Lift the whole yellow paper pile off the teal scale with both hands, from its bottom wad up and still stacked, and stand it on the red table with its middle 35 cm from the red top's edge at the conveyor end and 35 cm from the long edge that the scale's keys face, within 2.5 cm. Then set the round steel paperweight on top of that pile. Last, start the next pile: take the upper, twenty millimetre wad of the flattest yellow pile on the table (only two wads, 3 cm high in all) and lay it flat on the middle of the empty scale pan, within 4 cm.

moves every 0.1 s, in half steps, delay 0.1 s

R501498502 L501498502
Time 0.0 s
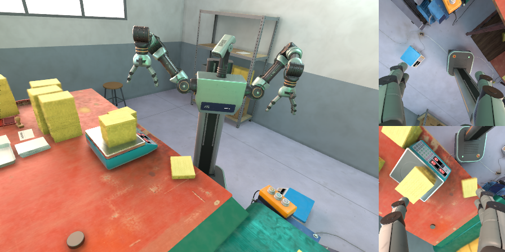C530 R446589510500600500600500498126t500425646i512574647m488574647e446552586 L640614512500600500400500502126t500575645i512426647m488426647e664545587

Rt500498499i500503499m500503499
Rt500490494i500510495m500510495
Rt500481487i500520488m500520488
Rt500477483i500524484m500524484
Rt500482485i500520486m500520486
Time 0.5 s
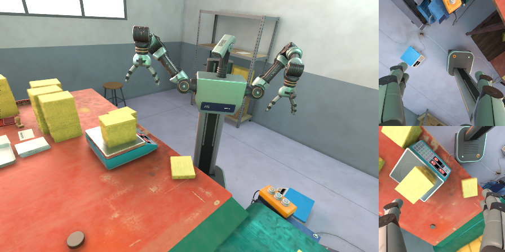C530 R446589510500600500600500498126t500412637i512587640m488587640e446552586 L640613512500600500400500502126t500575645i512426647m488426647e664545587

hold
hold
hold
hold
R501496504 L499496503
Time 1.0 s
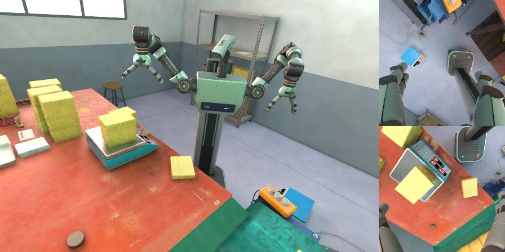C530 R446589510500600500600500498126t500399626i512602629m488602629e446552586 L640613512500600500400500502126t500575645i512426647m488426647e664545587

R501490504e498492501 L499490503e501492502
R499480503e498480501 L501480502e503482501
R501470502e500472500 L502472503e504472499
R501462502e500464500 L502464503e502464499
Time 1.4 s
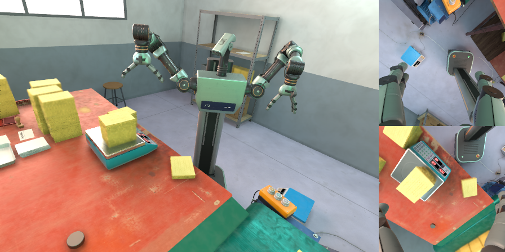C530 R445586510500600500600500498126t500399626i512602629m488602629e446550586 L640610512500600500400500502126t500575645i512426647m488426647e664543587

R501454502e503456501 L501454502e498458501
R502446503e506452498 L499446503e492454503
R501450504e504454499 L499450503e494454502
R499452503e502456499 L501452502e497456502
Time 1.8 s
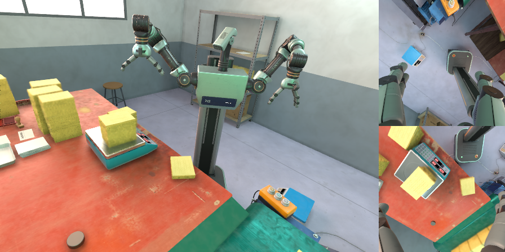C530 R446575510500600500600500498126t500399626i512602629m488602629e447541586 L640600512500600500400500502126t500575645i512426647m488426647e663535588

R501456502e500458500 L501456502e500458500
R501456502e500458500 L501458502e500458500
R501460502e498460501 L501460502e503460501
R499458503e498460501 L501458504e500460500
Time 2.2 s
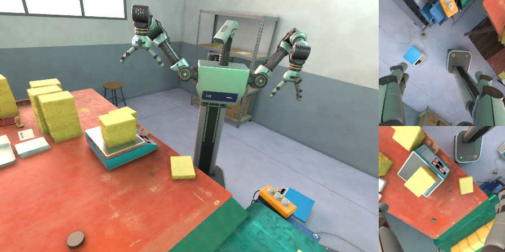C530 R446566510500600500600500499126t500399626i512602629m488602629e447531586 L640591512500600500400500502126t500575645i512426647m488426647e663525588

R499458503e498460501 L501458504e501460502
R501456504e500458500 L499456503e500458500
R502456503e500458500 L501458502e502458499
R501456502e500458500 L501458502e500458500
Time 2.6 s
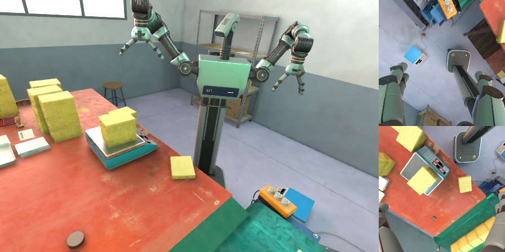C530 R445557510500600500600500498126t500399626i512602629m488602629e447522586 L640582512500600500400500502126t500575645i512426647m488426647e663516588

R501456502e500458500 L501458502e502458499
R501456502e500458500 L501456502e500458500
R501458502e498460501 L501458502e502460499
R501458504e498460501 L501458504e500458500
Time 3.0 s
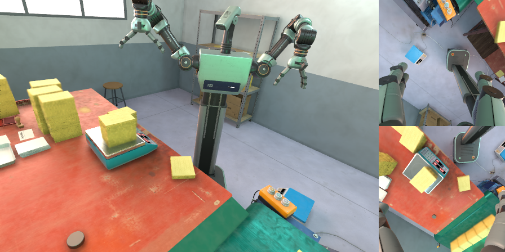C530 R446548510500600500600500498126t500399626i512602629m488602629e447513586 L640573512500600500400500502126t500575645i512426647m488426647e663507588

R501456504e498458501 L501458504e500458500
R502456503e500458500 L501456502e500458500
R501460502e500460500 L501458502e502460499
R501458502e500460500 L501458502e500460500
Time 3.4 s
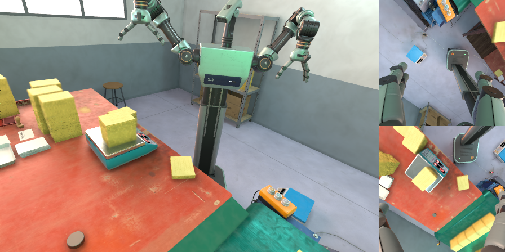C530 R446539510500600500600500498126t500399626i512602629m488602629e447504586 L640564512500600500400500502126t500575645i512426647m488426647e663498588

R501458502e500460500 L499458503e500460500
R501458504e500460500 L499458503e500460500
R501458504e500460500 L502458503e500460500
R501458504e500460500 L502460503e503460501
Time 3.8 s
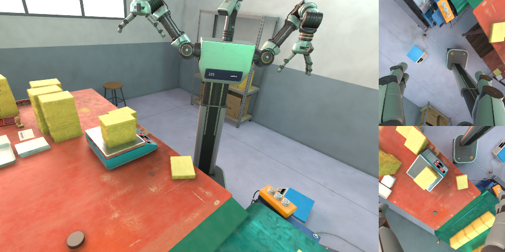C530 R446531510500600500600500498126t500399626i512602629m488602629e447496586 L640556512500600500400500502126t500575645i512426647m488426647e663489588

R501464502e496464501 L501466504e506462498
R501472502e491470501 L499474503e509466496
R501482502e494480502 L501482502e506478498
L501492502
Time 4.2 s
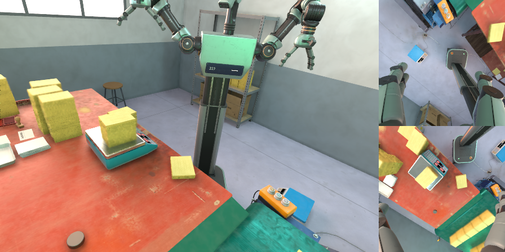C530 R446524510500600500600500498126t500399626i512602629m488602629e446488586 L640549512500600500400500502126t500575645i512426647m488426647e664481588

hold
hold
R501496504
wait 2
R503500501
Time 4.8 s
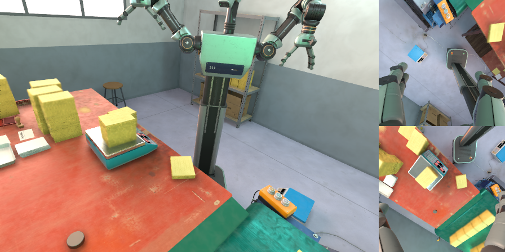C530 R445524510500600500600500498126t500399626i512602629m488602629e446487586 L640549512500600500400500502126t500575645i512426647m488426647e664481587

R503504493498498497500
R506512484493496493500
R509520473491494489500
R512528464489492486500
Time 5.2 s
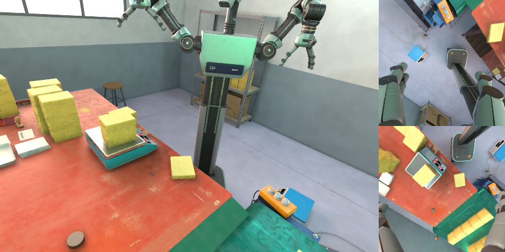C530 R447526507503600497600497500126t500399626i512602629m488602629e445488586 L640549512500600500400500502126t500575645i512426647m488426647e664481587

R517532453484492482500
R523536447480492477500
R527540442479492475500
R532542436475492473500
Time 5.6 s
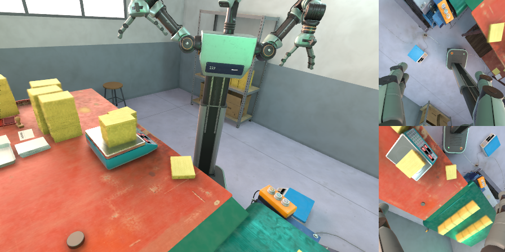C530 R451534496518597486598483508126t500399626i512602629m488602629e440492582 L640549512500600500400500502126t500575645i512426647m488426647e664481587

R536542431472494468500
R539540427470496465500
R540538426469498463500
R542534425469502460500
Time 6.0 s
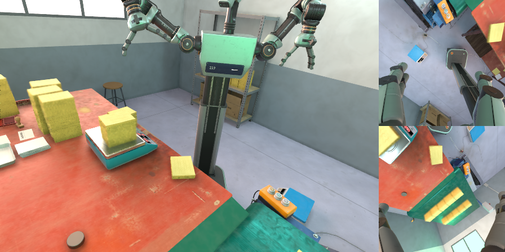C530 R459543480541586469591463517126t500399626i512602629m488602629e433502577 L640549512500600500400500502126t500575645i512426647m488426647e664481587

R539530424467508457500
R535526425467514457500
R528524429467518457500
R519522430469522456500
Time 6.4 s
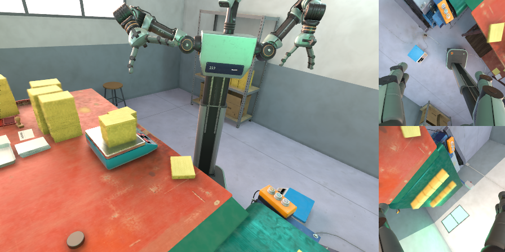C530 R467549463561560448577441523126t500399626i512602629m488602629e425516573 L640549512500600500400500502126t500575645i512426647m488426647e664481587

R508522435473526458500
R497524440475530459500
R486528445480536458500
R474532453484538460500
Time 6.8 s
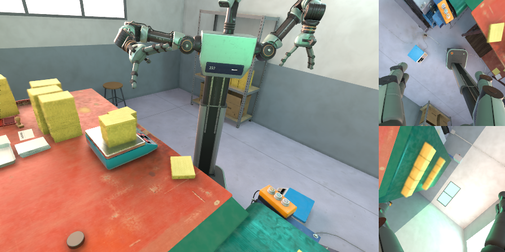C530 R468554448563528427560423523126t500399626i512602629m488602629e421535570 L640549512500600500400500502126t500575645i512426647m488426647e664481588

R467540460488540463500
R460548468492542465500
R456554476495544467500
R452560486500544471500
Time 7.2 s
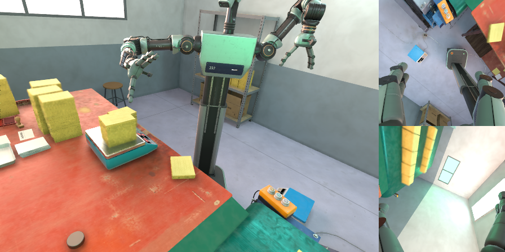C530 R460563439543506410542410514126t500399626i512602629m488602629e420555570 L640549512500600500400500502126t500575645i512426647m488426647e664481588

R452566496503542475500
R456568502506538477500
R461568509507536478500
R464566514510534482500
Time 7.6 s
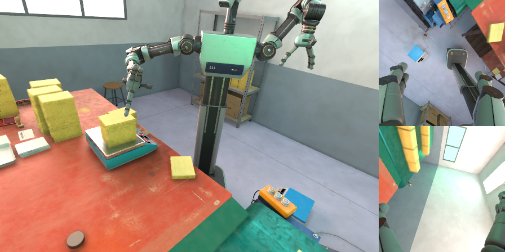C530 R449577437515503401526403501126t500399626i512602629m488602629e423569572 L640549512500600500400500502126t500575645i512426647m488426647e664481588

R468562516509530485500
R473558517510526486500
R480550518510522489500
R485540517509516492500
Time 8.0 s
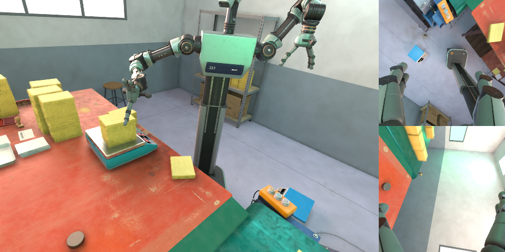C530 R442591440495510401514401490126t500399626i512602629m488602629e427579575 L640549512500600500400500502126t500575645i512426647m488426647e664481587

R490530514507512493500
R493518512504508495500
R497506507
R501500504500502500500
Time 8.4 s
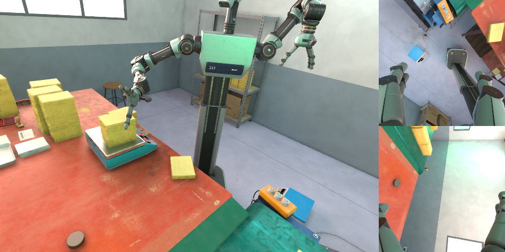C530 R439597442487514402508402485126t500399626i512602629m488602629e429583577 L640549512500600500400500502126t500575645i512426647m488426647e664481587

hold
hold
hold
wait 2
R501494504
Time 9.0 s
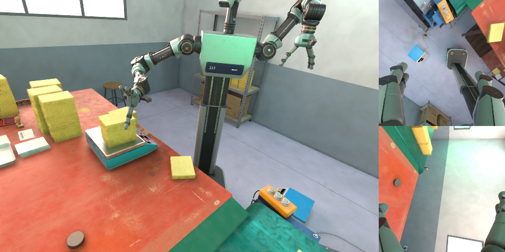C530 R439598442487514402508402485126t500399626i512602629m488602629e429584577 L640549512500600500400500502126t500575645i512426647m488426647e664481587

hold
R502496503
hold
R502498503
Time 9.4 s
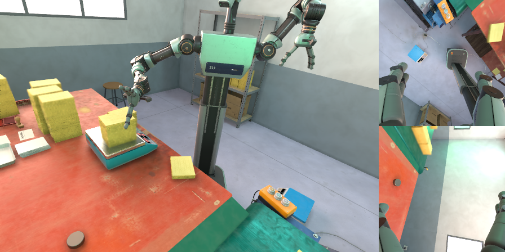C530 R439597442487514402508402485126t500399626i512602629m488602629e429583577 L640549512500600500400500502126t500575645i512426647m488426647e664481587

R498500504t500506506i500492505m500492505
R489506505504500499500t500512510i500487508m500487508
R474518507509504499500t500512510i500487508m500487508
R454530511511506498500t500512510i500488508m500488508
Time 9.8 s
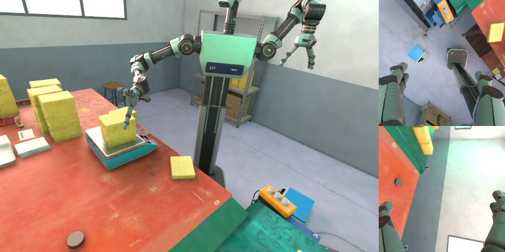C530 R438598443486516402508402483126t500406633i512593634m488593634e428582577 L640549512500600500400500502126t500575645i512426647m488426647e664481587

R435540514514508496500t500511508i500489508m500489508
R422544515518512495500t500512508i500488508m500488508
R414542518519514497500t500514506i500487507m500487507
R409536521519514497500t500511504i500486504m500486504
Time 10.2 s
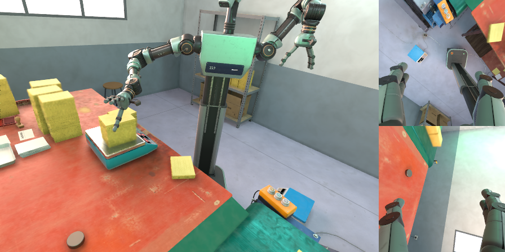C530 R423608445480528406503404471126t500420643i512580644m488580644e425575577 L640549512500600500400500502126t500575645i512426647m488426647e664481587

R405532523518516495500t500508502i500487502m500487502
R406528528516518495500i500488500m500488500
R409528533517518496500t500502500i500488500m500488500
R412532538517518496500t500504500i500488500m500488500
